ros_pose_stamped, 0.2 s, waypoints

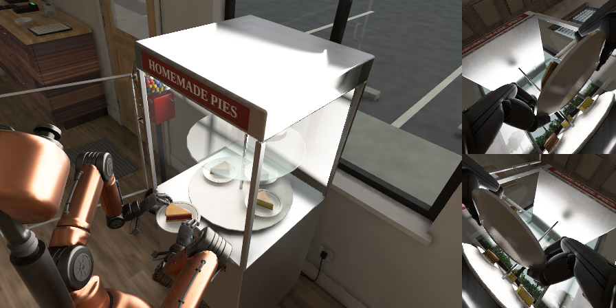R 472 196 99, 83 36 -42, 38 18 91, 2, tips 11 27 104, 18 41 104, 3 44 105, -11 44 102. L 474 334 98, 83 -36 -42, -38 18 -91, 1, tips 10 -27 104, 18 -38 104, 4 -42 104, -11 -39 102. Camera -24 -434 1077, 58 53 -62, 71 -70 6
right_pose: {position: {x: 0.4722, y: 0.1958, z: 0.0989}, orientation: {x: 0.460, y: 0.707, z: 0.446, w: 0.299}}
right_gripper: {position: 0.0023}
right_thumb: {thumb_x: 0.0115, thumb_y: 0.0274, thumb_z: 0.1039}
right_index: {index_x: 0.0177, index_y: 0.0408, index_z: 0.1040}
right_middle: {middle_x: 0.0030, middle_y: 0.0437, middle_z: 0.1047}
right_ring: {ring_x: -0.0105, ring_y: 0.0436, ring_z: 0.1021}
left_pose: {position: {x: 0.4738, y: 0.3340, z: 0.0983}, orientation: {x: -0.459, y: 0.708, z: -0.448, w: 0.297}}
left_gripper: {position: 0.0006}
left_thumb: {thumb_x: 0.0097, thumb_y: -0.0269, thumb_z: 0.1041}
left_index: {index_x: 0.0176, index_y: -0.0382, index_z: 0.1041}
left_middle: {middle_x: 0.0037, middle_y: -0.0419, middle_z: 0.1044}
left_ring: {ring_x: -0.0105, ring_y: -0.0386, ring_z: 0.1025}

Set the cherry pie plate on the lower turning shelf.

right_pose: {position: {x: 0.4715, y: 0.1962, z: 0.0782}, orientation: {x: 0.460, y: 0.707, z: 0.446, w: 0.299}}
right_gripper: {position: 0.0000}
right_thumb: {thumb_x: 0.0130, thumb_y: 0.0339, thumb_z: 0.1025}
right_index: {index_x: 0.0177, index_y: 0.0399, index_z: 0.1040}
right_middle: {middle_x: 0.0031, middle_y: 0.0421, middle_z: 0.1039}
right_ring: {ring_x: -0.0105, ring_y: 0.0426, ring_z: 0.1021}
left_pose: {position: {x: 0.4737, y: 0.3343, z: 0.0780}, orientation: {x: -0.459, y: 0.708, z: -0.447, w: 0.297}}
left_gripper: {position: 0.0000}
left_thumb: {thumb_x: 0.0115, thumb_y: -0.0330, thumb_z: 0.1028}
left_index: {index_x: 0.0178, index_y: -0.0399, index_z: 0.1045}
left_middle: {middle_x: 0.0041, middle_y: -0.0405, middle_z: 0.1034}
